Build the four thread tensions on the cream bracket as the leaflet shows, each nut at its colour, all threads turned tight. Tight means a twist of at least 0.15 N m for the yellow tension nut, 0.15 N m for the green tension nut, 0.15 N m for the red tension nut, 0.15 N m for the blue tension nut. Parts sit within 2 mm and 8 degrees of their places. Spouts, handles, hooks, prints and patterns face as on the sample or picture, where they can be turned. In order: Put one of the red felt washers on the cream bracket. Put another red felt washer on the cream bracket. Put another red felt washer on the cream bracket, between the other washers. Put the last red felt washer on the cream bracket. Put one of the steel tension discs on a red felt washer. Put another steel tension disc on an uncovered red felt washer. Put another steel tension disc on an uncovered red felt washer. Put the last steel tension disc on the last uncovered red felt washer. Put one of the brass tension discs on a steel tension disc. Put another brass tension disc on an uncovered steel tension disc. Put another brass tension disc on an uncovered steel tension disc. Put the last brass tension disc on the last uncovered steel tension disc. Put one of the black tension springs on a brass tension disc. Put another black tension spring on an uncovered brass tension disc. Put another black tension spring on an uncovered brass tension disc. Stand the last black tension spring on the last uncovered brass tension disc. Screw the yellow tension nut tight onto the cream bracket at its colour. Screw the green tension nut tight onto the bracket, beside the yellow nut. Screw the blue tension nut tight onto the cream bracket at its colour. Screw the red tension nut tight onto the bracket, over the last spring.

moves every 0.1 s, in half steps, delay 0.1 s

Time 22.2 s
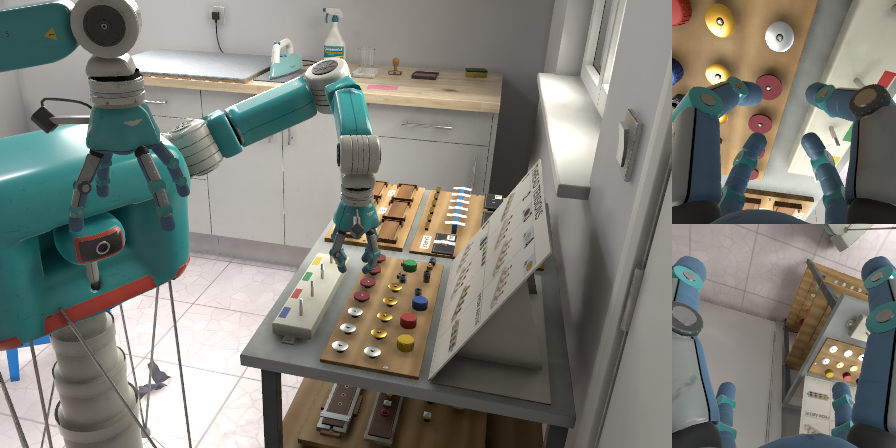C525 R437576419500600500566500575126t500427623i572500623m500572623r428500623e367538409 L509638503500600500429500430046t500530623i530500623m500471623r471500623e495570572

hold
L503510503t500498500i496500499m500504499r504500499
L507528507t500494498i491500497m500509497r509500497
L515548511t500498500i497500499m500503499r503500499
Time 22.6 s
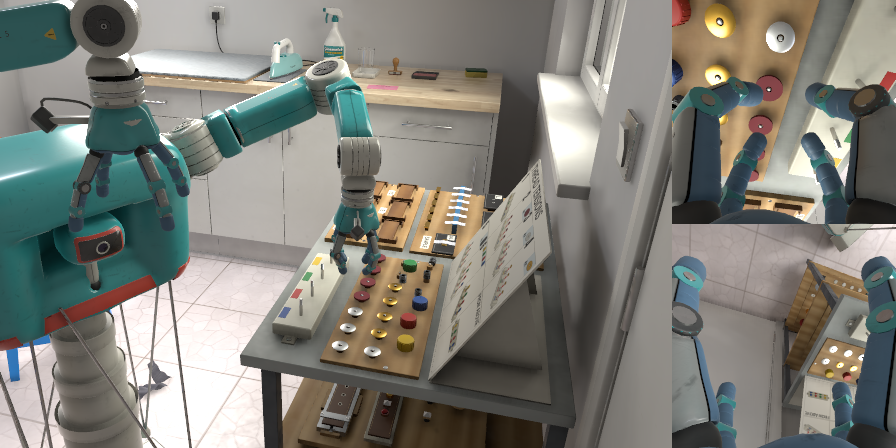C525 R437576419500600500566500575126t500427623i572500623m500572623r428500623e367538409 L510641503500600500429500430041t500528623i527500622m500473622r473500622e495571572

L518560513500502503500t500495499i492500498m500508498r508500498e507516495
L513560512t500502502i504500502m500496502r496500502
L509550508t500502501
L506538505
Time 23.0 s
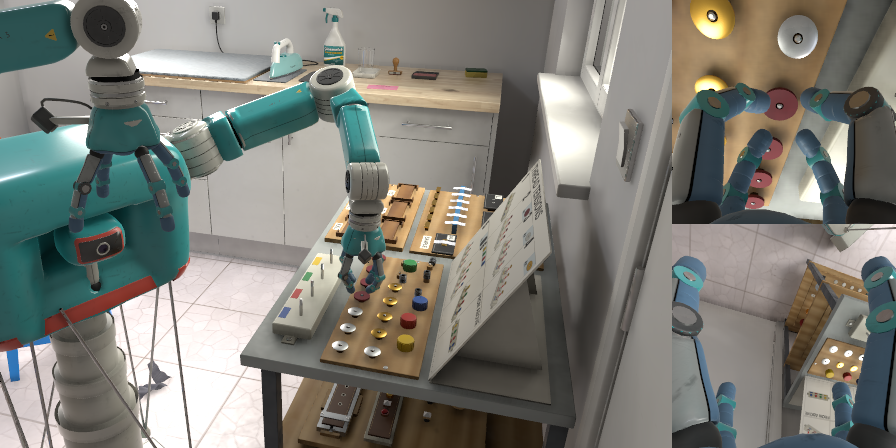C525 R437576419500600500566500575126t500427623i572500623m500572623r428500623e367539409 L513654505499600500428499430038t500527623i525500623m500475623r475500623e497575571

L502524504
L499510501i501500500m500499500r499500500
hold
L499498501
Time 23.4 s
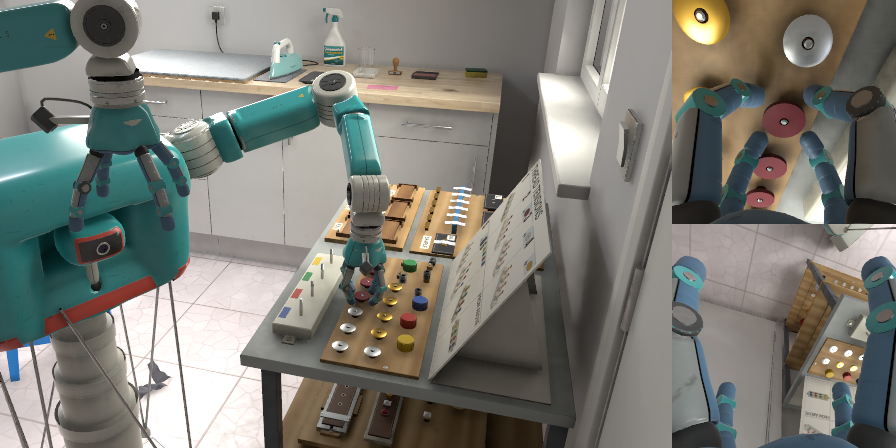C525 R437576419500600500566500575126t500427623i572500623m500572623r428500623e367539409 L513658506499600500428500430042t500528623i528500623m500472623r472500623e498577570

hold
hold
hold
Lt500495500i495500500m500505500r505500500
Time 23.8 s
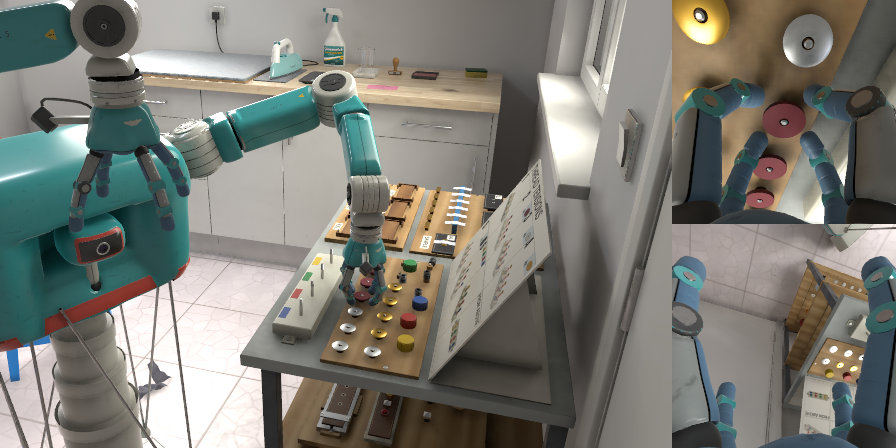C525 R437576419500600500566500575126t500427623i572500623m500572623r428500623e367539409 L513658506499600500428500430042t500528623i528500623m500472623r472500623e498577570

hold
Lt500495500i495500500m500505500r505500500
Lt500495500i494500500m500506500r506500500
Lt500497499i496500499m500504499r504500499
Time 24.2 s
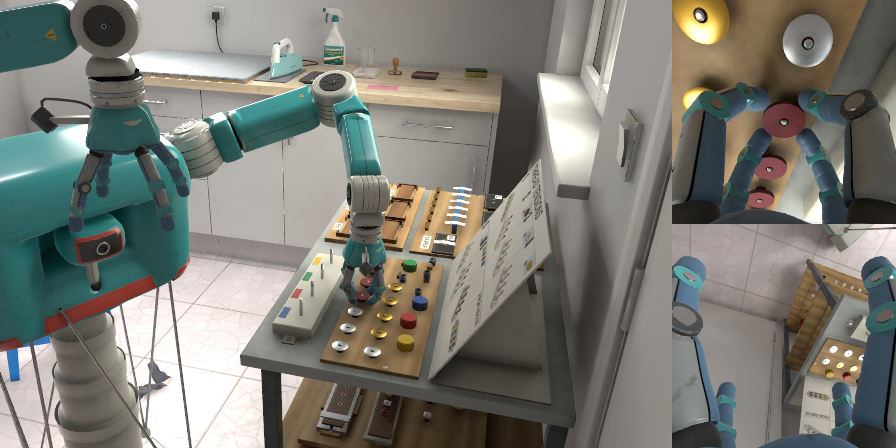C525 R437576419500600500566500575126t500427623i572500623m500572623r428500623e367539409 L513658506499600500428500430031t500522623i522500623m500478623r478500623e498577570

L497496500t500495498i492500497m500508497r508500497
L497488500t500498499i497500499m500503499r503500499
L500478500t500495499i493500498m500507498r507500498
L500466500m500506498
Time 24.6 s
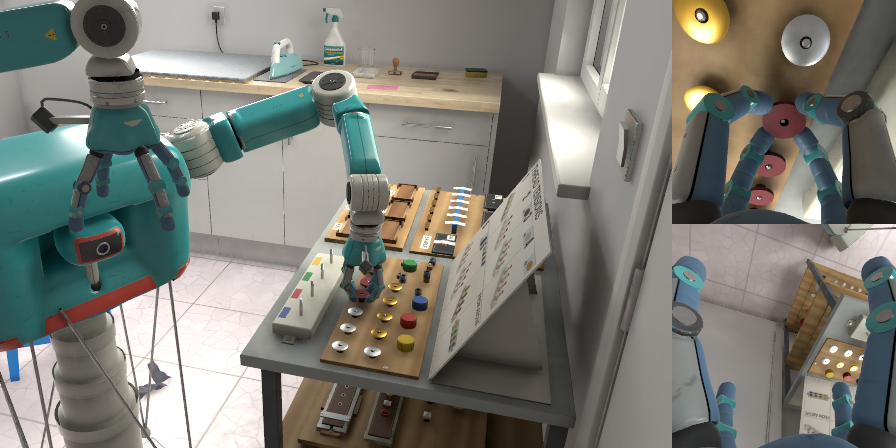C525 R437576419500600500566500575126t500427623i572500623m500572623r428500623e367539409 L513656506499600500428500430027t500520623i520500623m500480623r480500623e497576570

L497454500
L486436501t500496498
L472424499
L445436496
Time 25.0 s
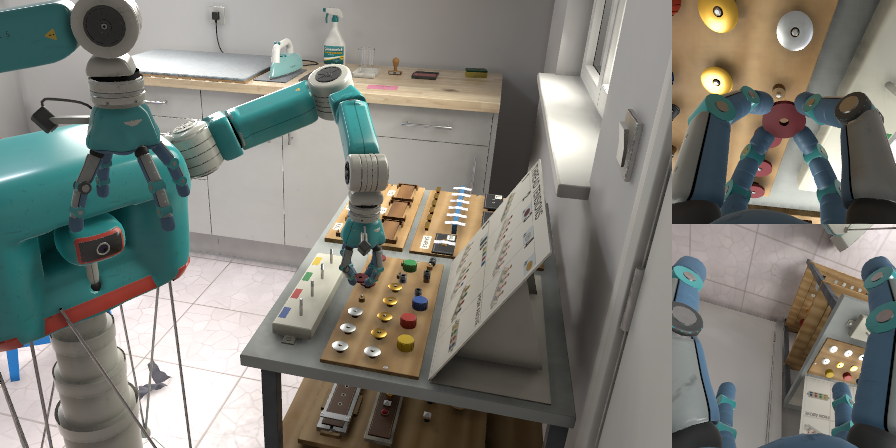C525 R437576419500600500566500575126t500427623i572500623m500572623r428500623e367539409 L510643505499600500428499430026t500520623i520500623m500480623r480500623e495572573

L422460491e489474503
L418480493
L426492492
L445498496
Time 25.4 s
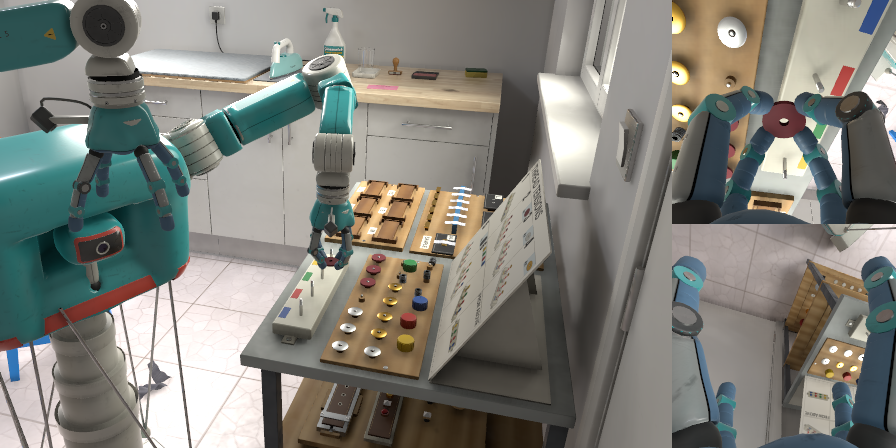C525 R437576419500600500566500575126t500427623i572500623m500572623r428500623e367538409 L494638503499600500428500430026t500520623i520500623m500480623r480500623e493568574

L463498496500500500500
L482498499
L494498500
hold
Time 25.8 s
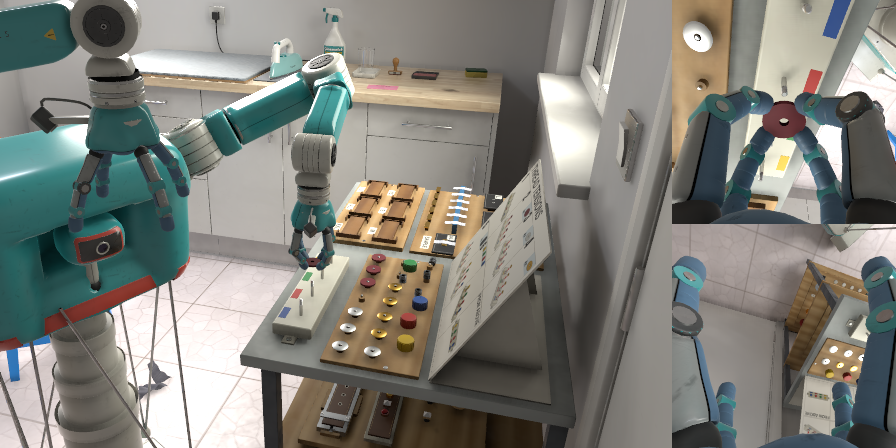C525 R437576419500600500566500575126t500427623i572500623m500572623r428500623e367538409 L489638503500600500428500430026t500520623i520500623m500480623r480500623e493568573

hold
L497516500
L497532500
L499534501
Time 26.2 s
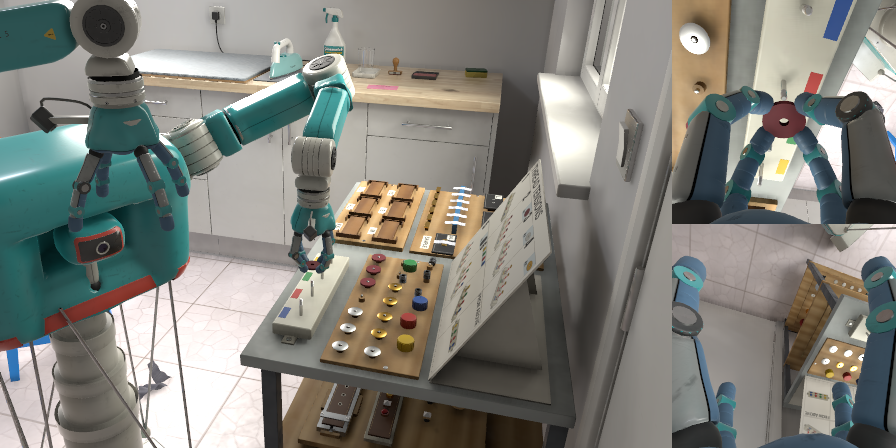C525 R437576419500600500566500575126t500427623i572500623m500572623r428500623e367538409 L489642503499600500428500430026t500520623i520500623m500480623r480500623e494569572

L500528500
L499522501
L499518501
L499516501
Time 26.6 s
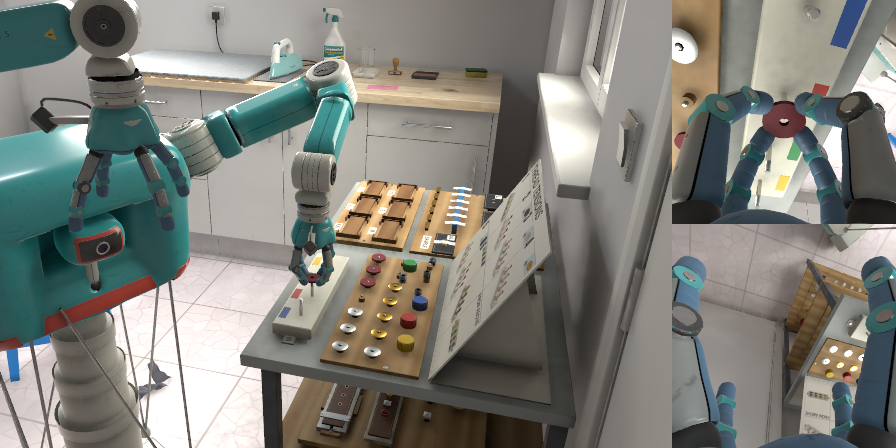C525 R437576419500600500566500575126t500427623i572500623m500572623r428500623e367538409 L489648503499600500428500430026t500520623i520500623m500480623r480500623e496571571

L499516501
L499516501
L500516500
L500516500
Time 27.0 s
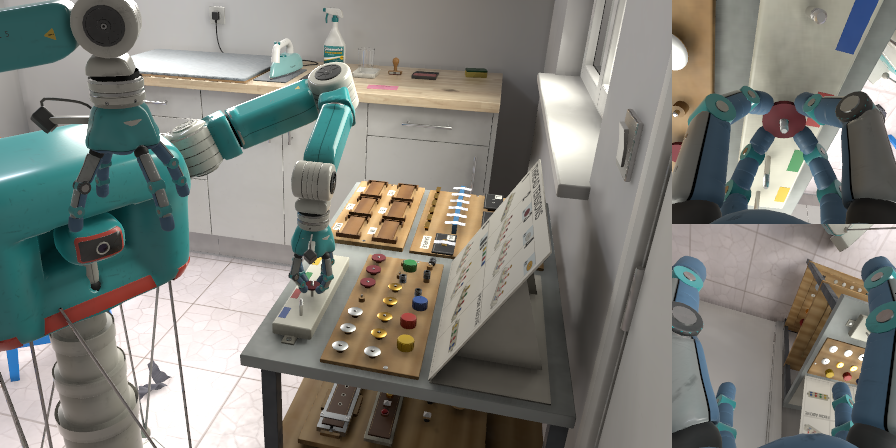C525 R437576419500600500566500575126t500427623i572500623m500572623r428500623e367538409 L489652503499600500428500430026t500520623i520500623m500480623r480500623e496573569

L499516501e502500491
L499508501
hold
hold
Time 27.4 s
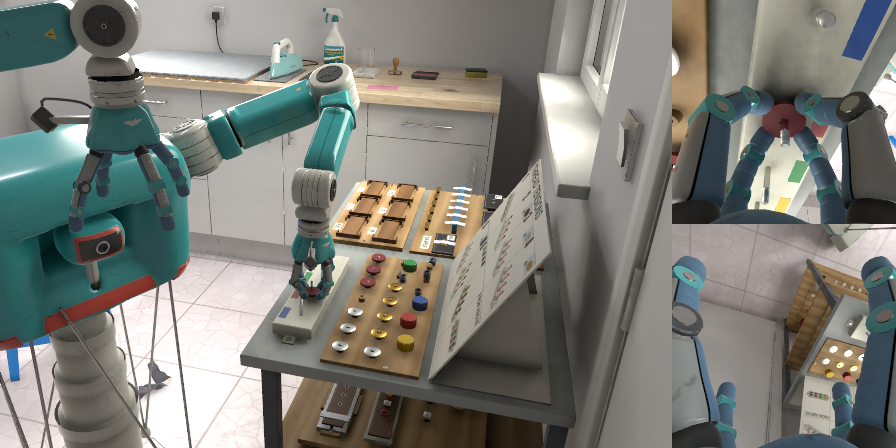C525 R437576419500600500566500575126t500427623i572500623m500572623r428500623e367538409 L489654503499600500428500430026t500520623i520500623m500480623r480500623e497573568

Lt500497499i495500498m500504498r505500498
Lt500499499i498500499m500502499r502500499
L499492501t500501500i501500500m500499500r499500500
L499482501t500502500i502500500m500498500r498500500
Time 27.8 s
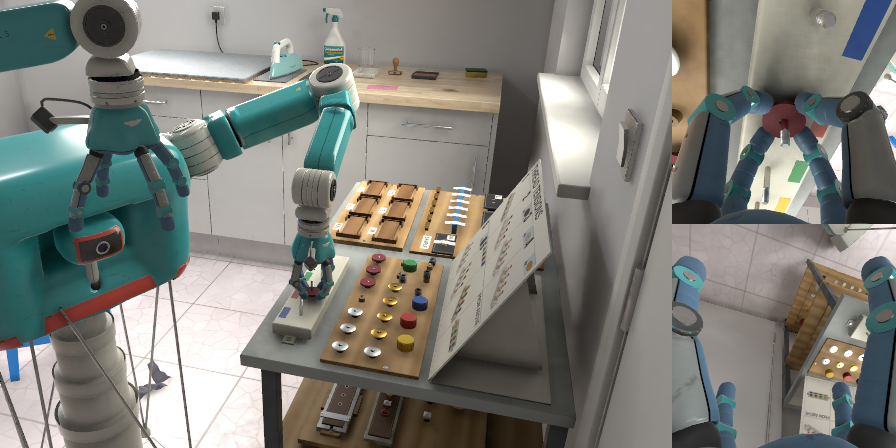C525 R437576419500600500566500575126t500427623i572500623m500572623r428500623e367538408 L489654503499600500428500430027t500521623i520500623m500480623r480500623e497573569

L500468500t500503500i503500500m500497500r497500500
L504456504t500504500i504500500m500496500r496500500
L519448520t500505500i506500500m500494500r494500500
L537450539t500504500
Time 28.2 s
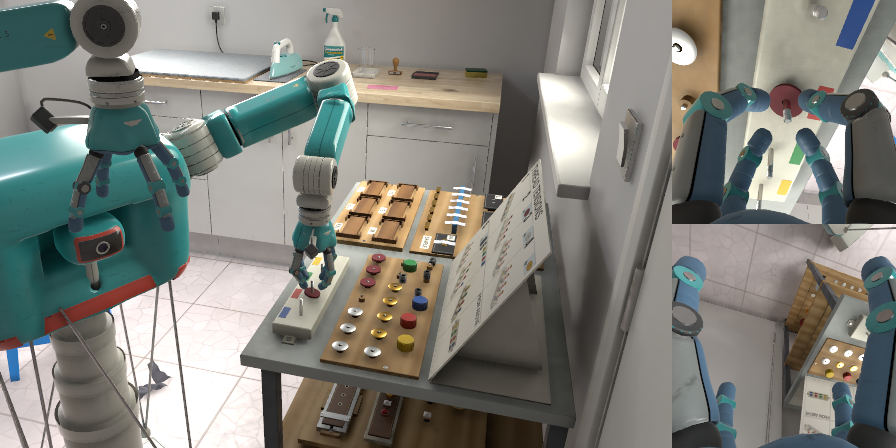C525 R437576419500600500566500575126t500427623i572500623m500572623r428500623e367538409 L491646504500600500428500430036t500525623i524500623m500476623r476500623e495570573

L555472555t500503500
L565500565
L568514567
L568516567
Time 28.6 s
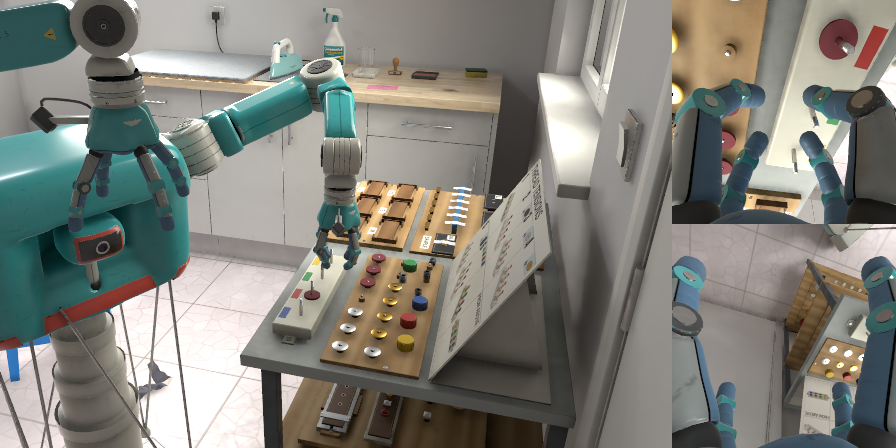C525 R437576419500600500566500575126t500427623i572500623m500572623r428500623e367538409 L505644518499600500428499430042t500528623i527500623m500473623r472500623e490573586

L567516566
L564522563
L551538548
L531550531
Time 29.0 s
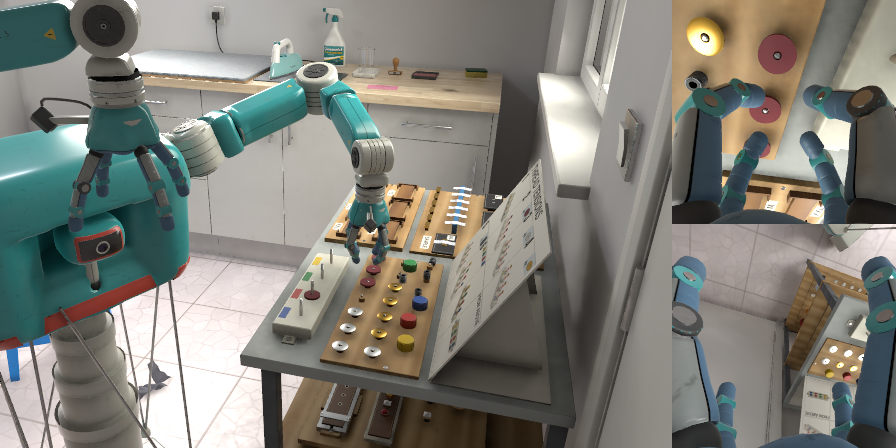C525 R437576419500600500566500575126t500427623i572500623m500572623r428500623e367538408 L518650531499600500428499430042t500528623i528500623m500472623r472500623e488577592

L513544515500500497500e504504496
L503530506
L500514500
hold
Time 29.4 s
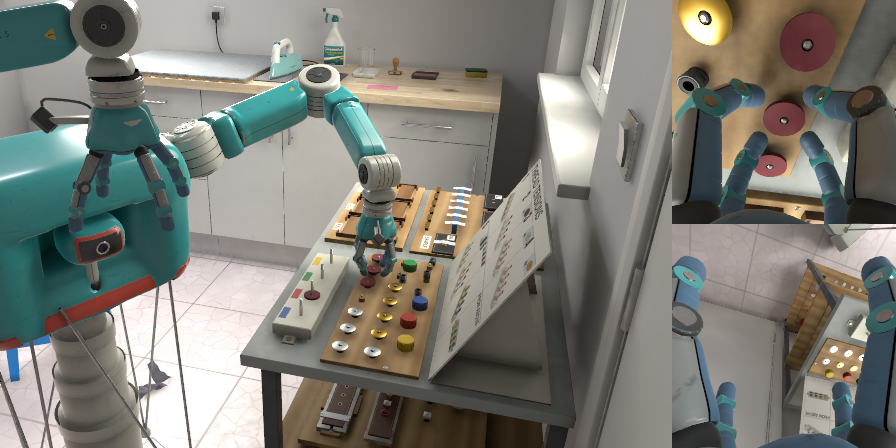C525 R437576419500600500566500575126t500427623i572500623m500572623r428500623e367538409 L520658533500600500428500430042t500528623i528500623m500472623r472500623e489578591

hold
hold
Lt500496500i495500500m500505500r505500500
L497498503
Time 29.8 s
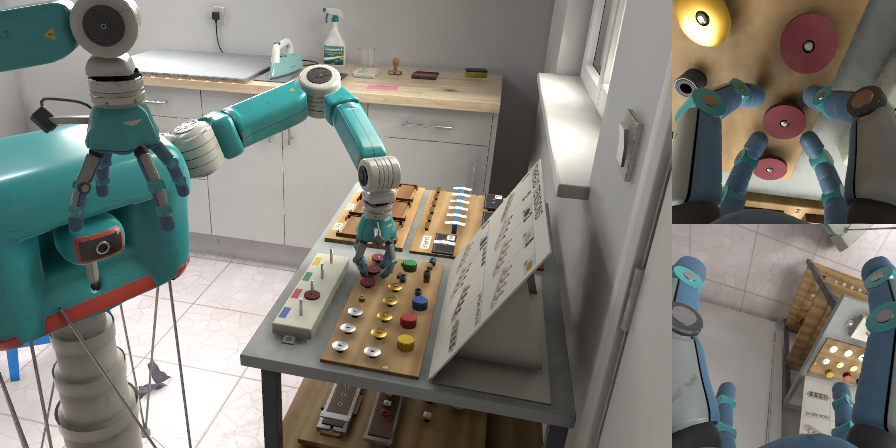C525 R437576419500600500566500575126t500427623i572500623m500572623r428500623e367538409 L520658533500600500428500430041t500527623i527500623m500473623r473500623e489578591

Lt500496500i495500500r505500500
Lt500496500i495500500m500505500r505500500
Lt500496500i496500500m500505500r505500500
L499496501t500496500
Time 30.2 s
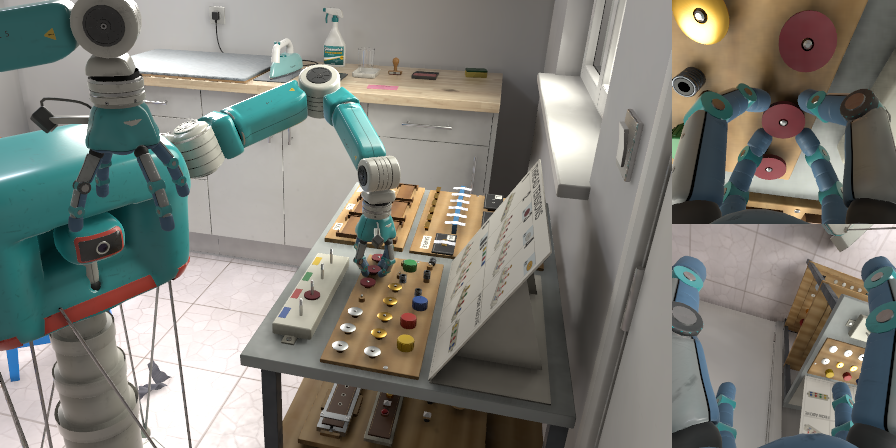C525 R437576419500600500566500575126t500427623i572500623m500572623r428500623e367538409 L520658533500600500428500430029t500522623i521500623m500479623r479500623e488578592

L499488501t500498499i494500498m500505498r505500498
L500478500t500497498i493500497m500506497r507500497
L500468500i493500497
L497456500
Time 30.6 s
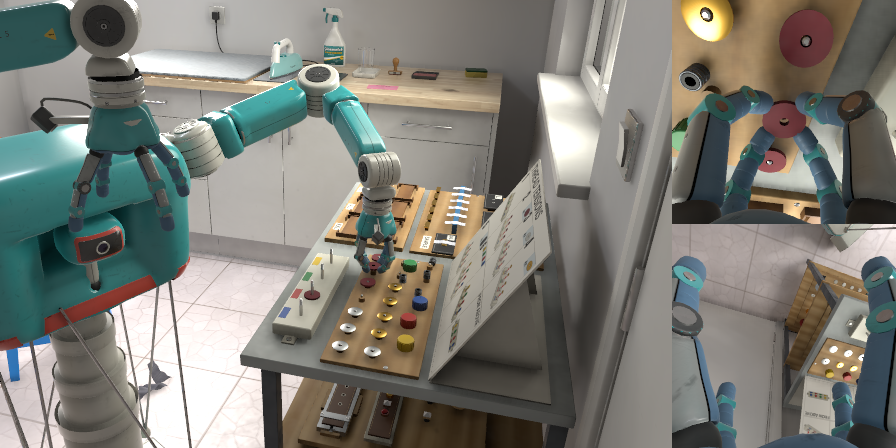C525 R437576419500600500566500575126t500427623i572500623m500572623r428500623e367538409 L520654533500600500428500430026t500521622i520500623m500481622r480500623e488577593

L487438502m500504498
L473424506
L448436510
L426458514
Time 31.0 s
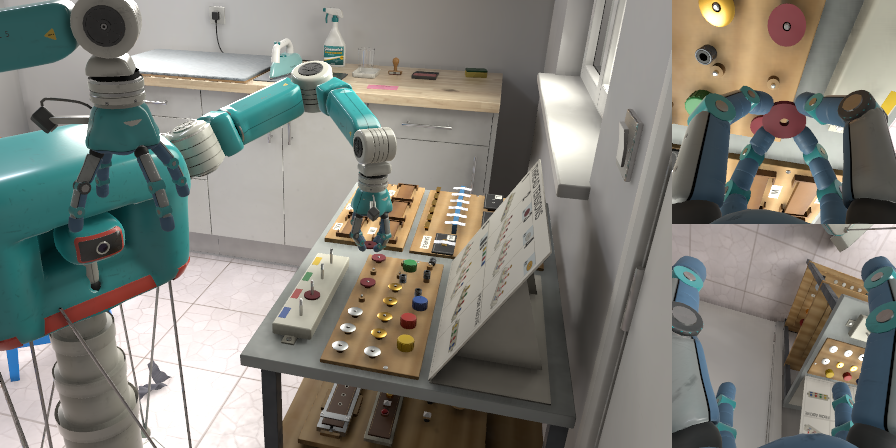C525 R437576419500600500566500575126t500427623i572500623m500572623r428500623e367538409 L514641534500600500428500430027t500521622i520500623m500480622r480500623e483576598

L421478515
L431492513
L448498510
L465498506
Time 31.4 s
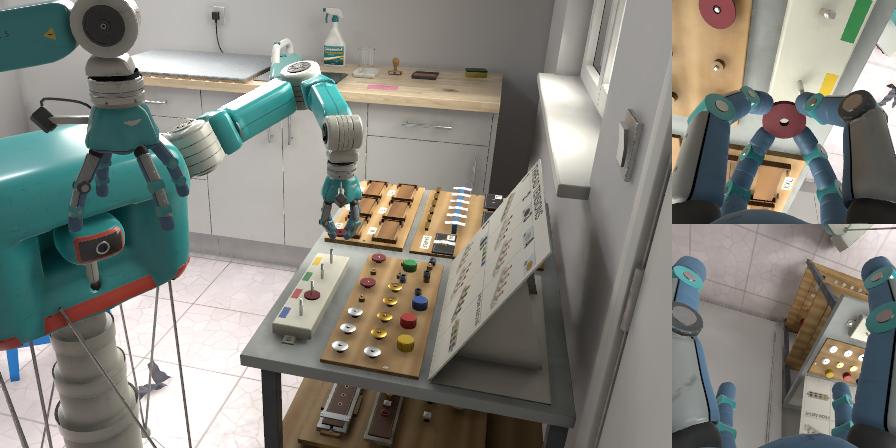C525 R437576419500600500566500575126t500427623i572500623m500572623r428500623e367538409 L500638536501600500428500430027t500521622i520500623m500480622r480500623e477577605

L482498502
hold
hold
hold
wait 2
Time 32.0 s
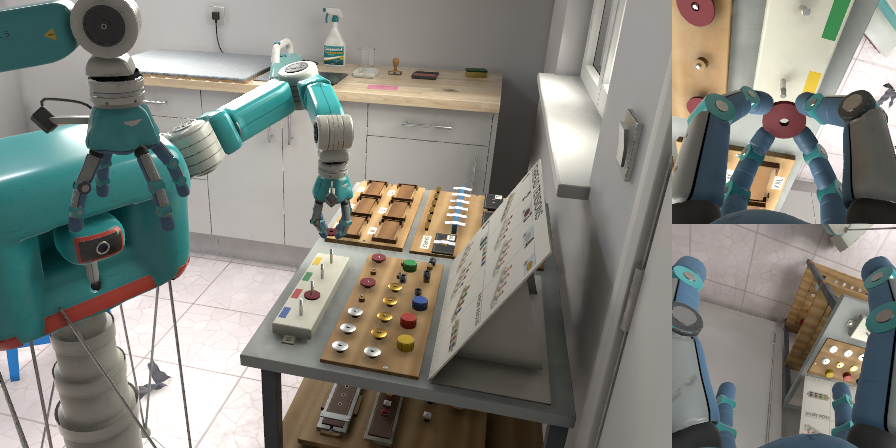C525 R437576419500600500566500575126t500427623i572500623m500572623r428500623e367538409 L497638537500600500428500430027t500521622i520500623m500480622r480500623e477577605

L499498501
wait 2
L500516503
L500534503
L499536501
L499528501
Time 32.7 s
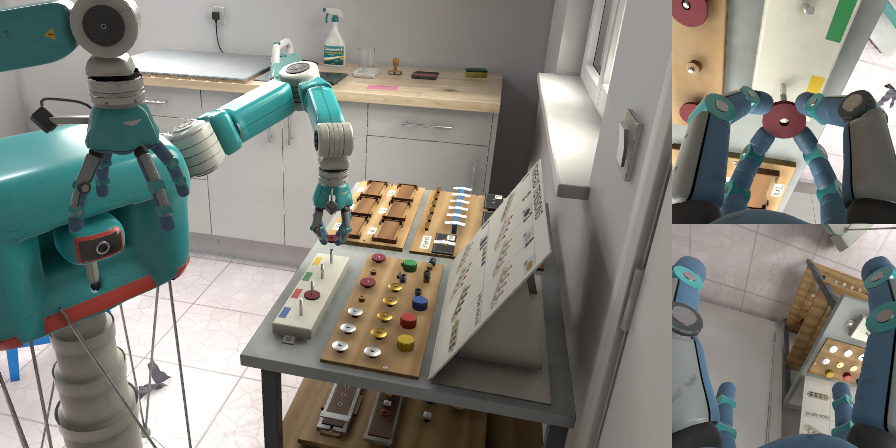C525 R437576419500600500566500575126t500427623i572500623m500572623r428500623e367538409 L498644537500600500428500430027t500521622i520500623m500480622r480500623e477578605

L500522500
L500518500
L500516500
L499516501
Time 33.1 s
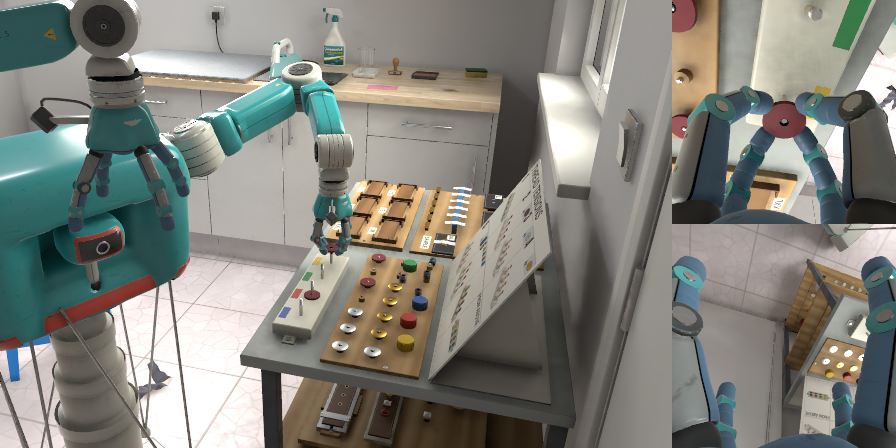C525 R437576419500600500566500575126t500427623i572500623m500572623r428500623e367538409 L498649537500600500428500430027t500521622i520500623m500480622r480500623e478578604

L499516501
L499516501
L499516501
L497514500
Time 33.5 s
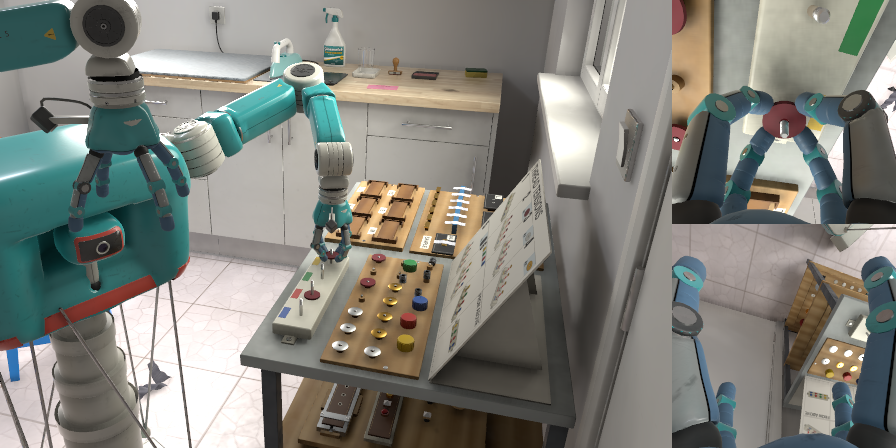C525 R437576419500600500566500575126t500427623i572500623m500572623r428500623e367538409 L498653537500600500428500430027t500521622i520500623m500480622r480500623e479578603

L500508500
hold
L499498501499498501500
hold
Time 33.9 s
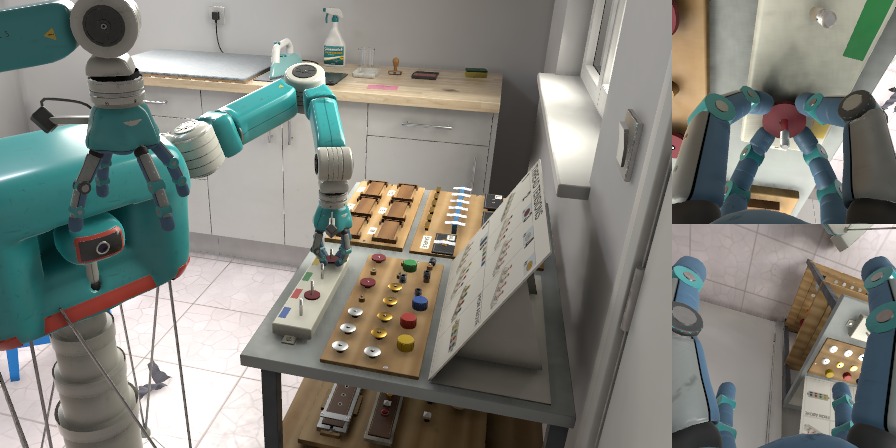C525 R437576419500600500566500575126t500427623i572500623m500572623r428500623e367538409 L498655537500600500429500430027t500520622i520500623m500480622r480500623e480579603

L499496501500500500500
Lt500498500i495501498m500503499r505501498
Lt500499500i498500499m500501500r502500499
Lt500501500i501500500m500499500r499500500
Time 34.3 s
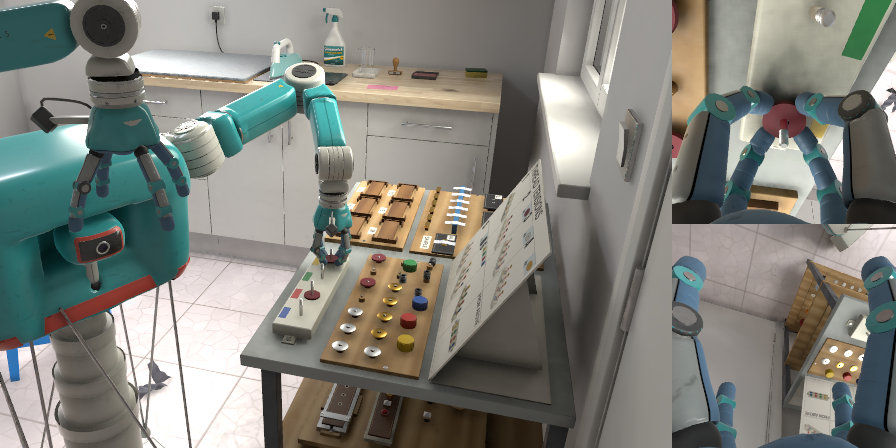C525 R437576419500600500566500575126t500427623i572500623m500572623r428500623e367538409 L498655537500600500429500430027t500521623i520500623m500480622r480500623e480579603

L500490500t500502500i502500500m500498500r498500500
L500482500t500504500i503500500m500497500r497500500
L501466501t500505500i504500500m500495500r496500500
L509452505i506500500m500495500r494500500
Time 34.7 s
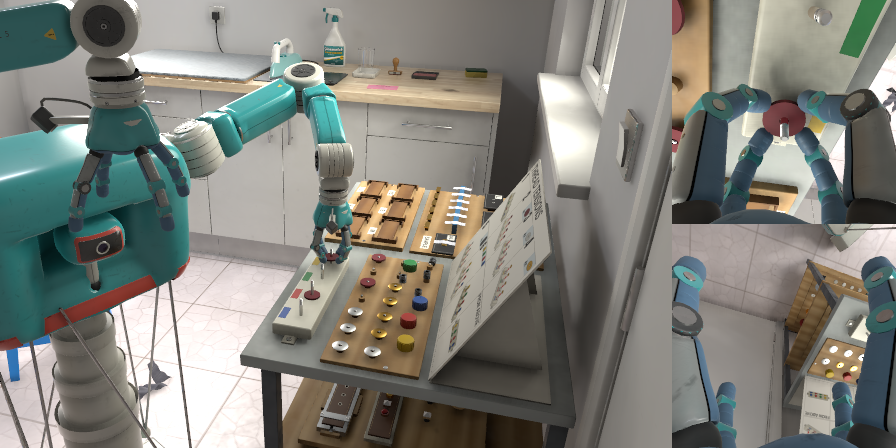C525 R437576419500600500566500575126t500427623i572500623m500572623r428500623e367538409 L498651537500600500429500430034t500524623i523500623m500477623r477500623e479578604

L540456515t500503500m500495500
L573468526
L592490535r498500500
L594512536
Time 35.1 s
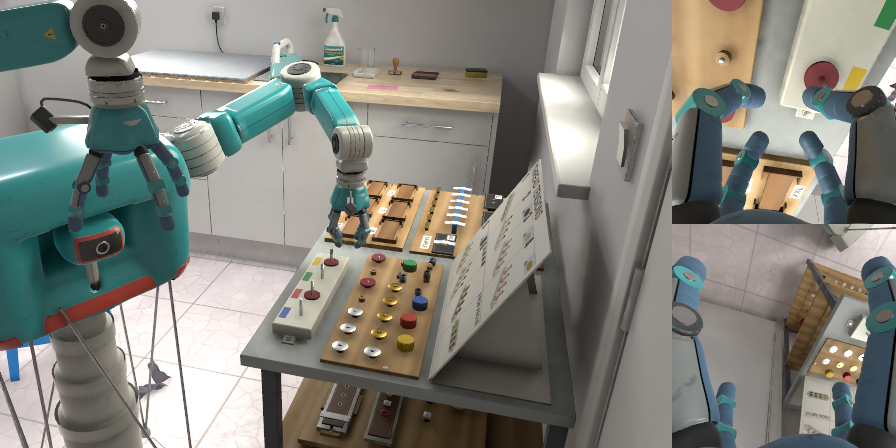C525 R437576419500600500566500575126t500427623i572500623m500572623r428500623e367538409 L512645542499600500429499430041t500527623i527500623m500473623r473500623e478578604

L574540529t500501501m500499501
L548560519
L523556510
L506538503
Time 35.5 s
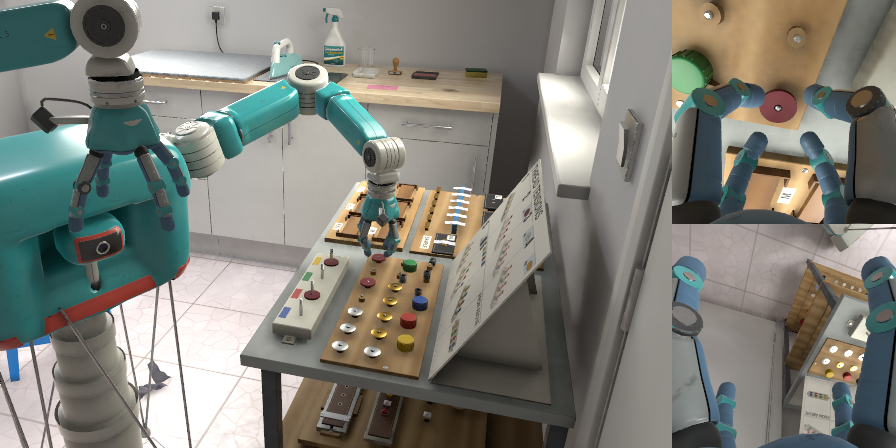C525 R437576419500600500566500575126t500427623i572500623m500572623r428500623e367538409 L524656547499600500429500430043t500528623i528500623m500472623r472500623e482579600

L499518501
hold
hold
hold
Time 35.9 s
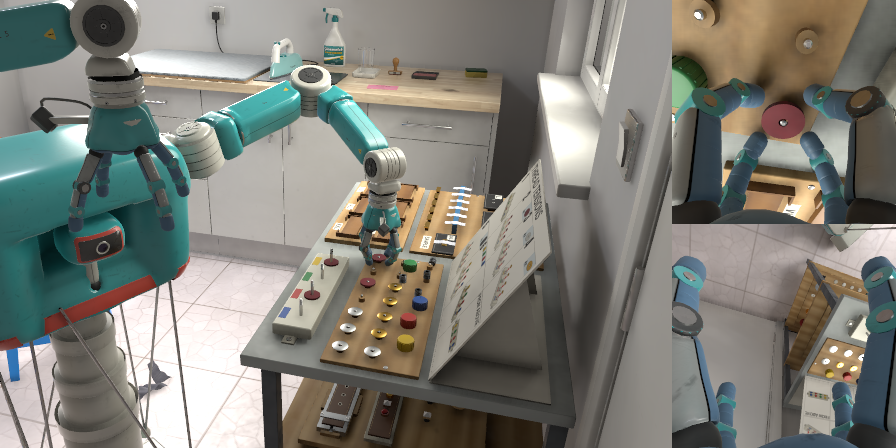C525 R437576419500600500566500575126t500427623i572500623m500572623r428500623e367538409 L524658547500600500429500430043t500528624i528500623m500472624r472500623e483580600

Lt500494500i495500500m500506500r505500500
hold
Lt500494500i495500500m500506500r505500500
Lt500495500i495500500m500506500r505500500
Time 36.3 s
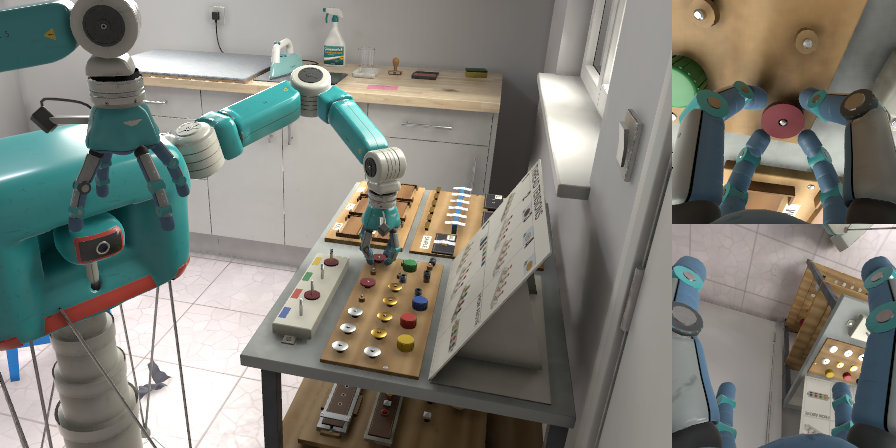C525 R437576419500600500566500575126t500427623i572500623m500572623r428500623e367538409 L524658547500600500429500430033t500523624i524500623m500477624r476500623e483580600

Lt500498499i498500499m500503499r502500499
L500496500t500494498i493500498m500508497r508500498
L500488500t500498499i498500499m500503499r502500499
L499478501t500495498i494500498m500507497r505500498
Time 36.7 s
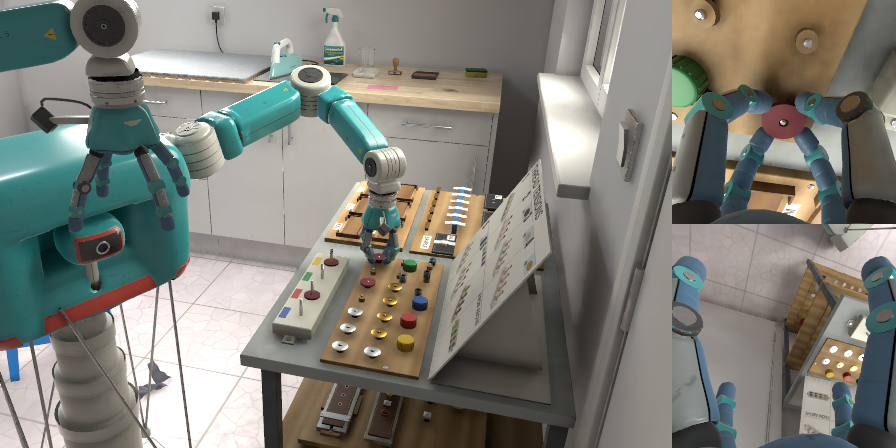C525 R437576419500600500566500575126t500427623i572500623m500572623r428500623e367538409 L524657547500600500429500430027t500520623i521500623m500480623r480500623e483579600

L499464501m500506498
L497448497
L487430488t500496499
L469420475
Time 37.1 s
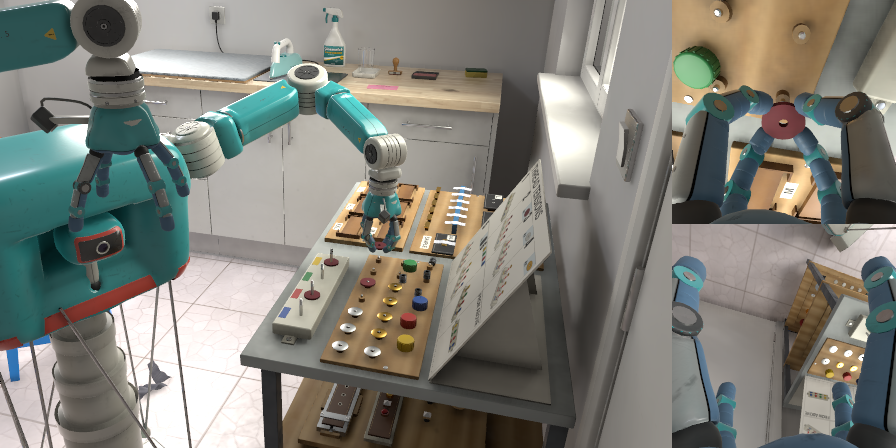C525 R437576419500600500566500575126t500427623i572500623m500572623r428500623e367538409 L523647545500600500429500430026t500520623i520500622m500480623r480500622e481578602

L448440456
L432468441
L423488433
L422496432
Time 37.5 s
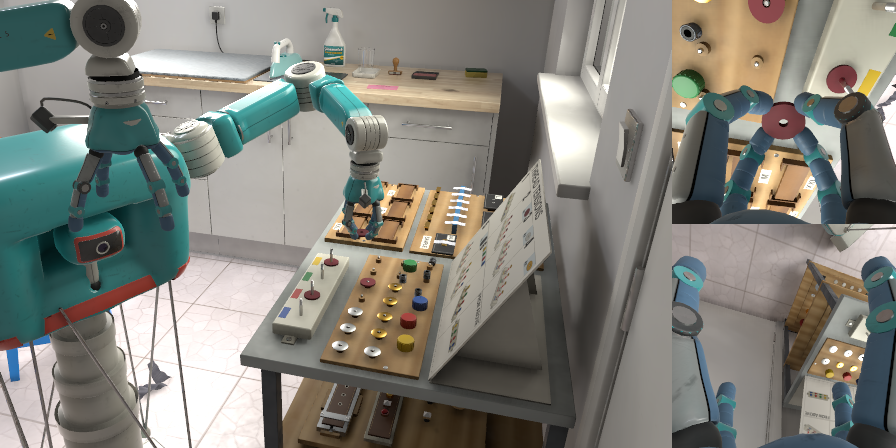C525 R437576419500600500566500575126t500427623i572500623m500572623r428500623e367538409 L509639533500600500429500430026t500520623i520500622m500480623r480500622e482577600

L426498438500500500500
L435498447
L451498458e518488468
L468496473
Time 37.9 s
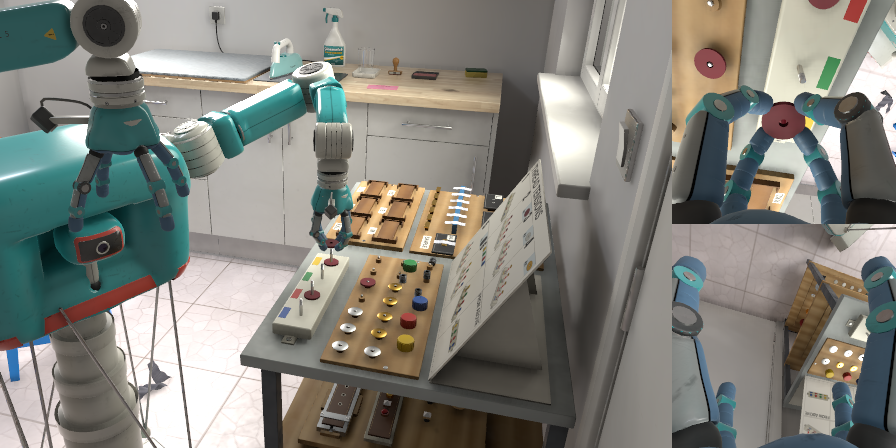C525 R437576419500600500566500575126t500427623i572500623m500572623r428500623e367538409 L495639521500600500429500430026t500520623i520500622m500480623r480500622e487575592

L484496488
hold
hold
hold
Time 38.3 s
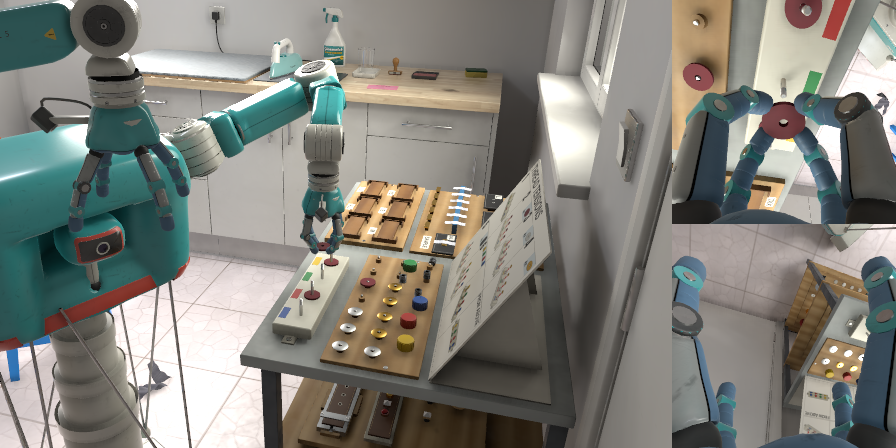C525 R437576419500600500566500575126t500427623i572500623m500572623r428500623e367538409 L493639520500600500429500430026t500520623i520500622m500480623r480500622e488574591

L499516501
L499534501
L499536501
L499530501
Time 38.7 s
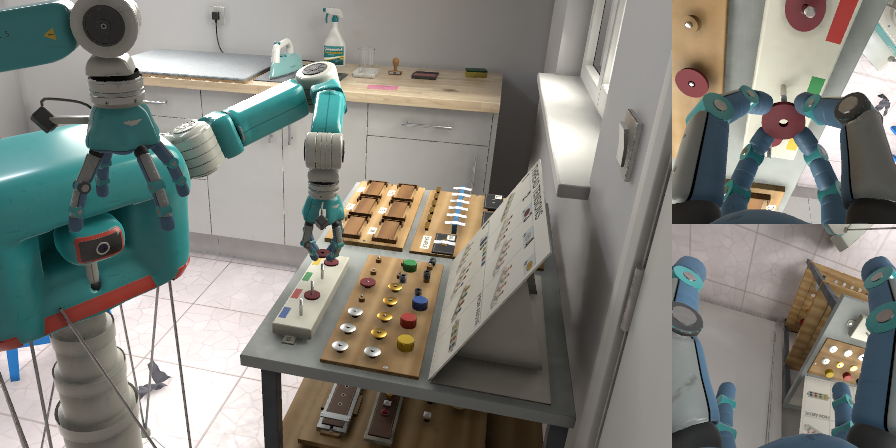C525 R437576419500600500566500575126t500427623i572500623m500572623r428500623e367538409 L493644520500600500429500430026t500520623i520500622m500480623r480500622e489576590

L499522501
L499516501
L499516501
L499516501
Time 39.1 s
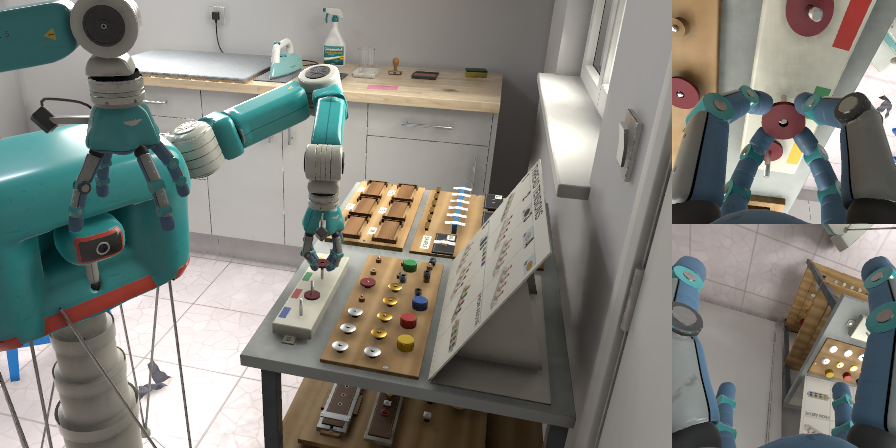C525 R437576419500600500566500575126t500427623i572500623m500572623r428500623e367538409 L493649520500600500429500430026t500520623i520500622m500480623r480500622e490577589

L499516501
L497516500
L499516499
L500514500
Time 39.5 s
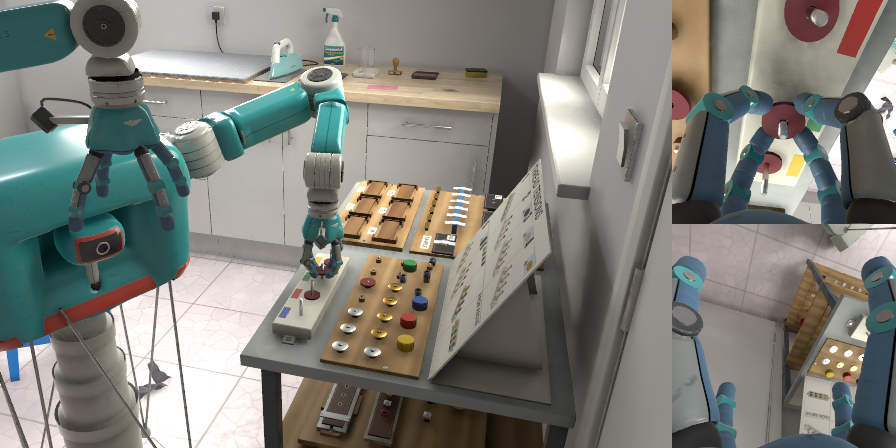C525 R437576419500600500566500575126t500427623i572500623m500572623r428500623e367538409 L493653520500600500429500430026t500519623i520500622m500480623r480500622e491578588

hold
L499500501
hold
hold
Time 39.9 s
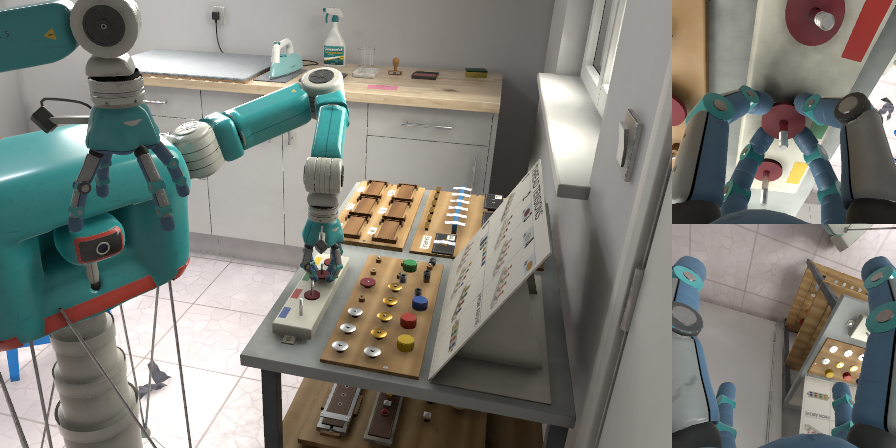C525 R437576419500600500566500575126t500427623i572500623m500572623r428500623e367538409 L493655520500600500429500430026t500519623i520500622m500480623r480500622e491578588

Lt500497499i496500499m500504499r503500499
L500496500t500499500i499500500m500501500r501500500
L500490500t500501500i501500500m500499500r499500500
L499482501t500502500i502500500m500498500r498500500
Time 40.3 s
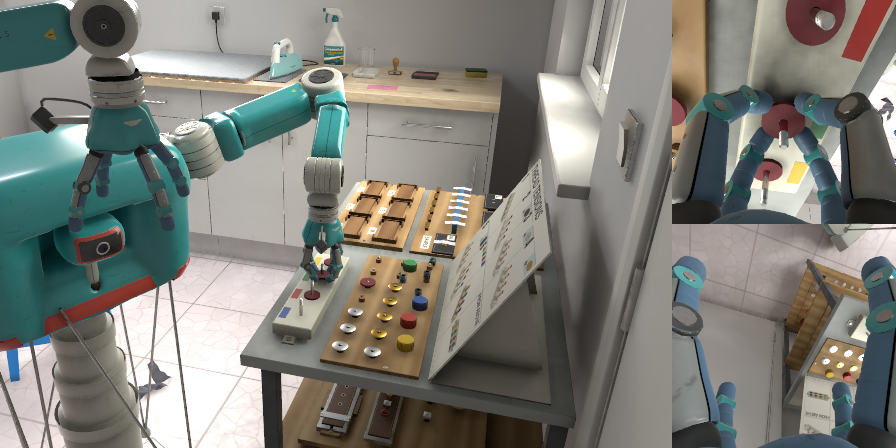C525 R437576419500600500566500575126t500427623i572500623m500572623r428500623e367538409 L493654520500600500429500430028t500520624i521500623m500479623r480500623e491578588

L500468500t500504500i503500500m500497500r496500500
L507458501t500504500i504500500m500496500r495500500
L535460500t500506500i505500500m500494500r495500500
L565470500r496500500
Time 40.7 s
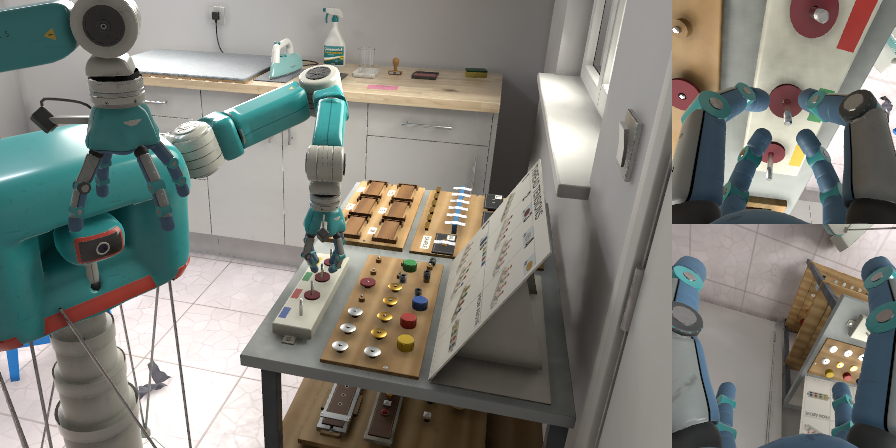C525 R437576419500600500566500575126t500427623i572500623m500572623r428500623e367538409 L497647520500600500429500430036t500525624i525500623m500475623r475500623e489577589

L583494497
L586518497e516504477
L568540500i501500501e517508475
L544552502r499500501
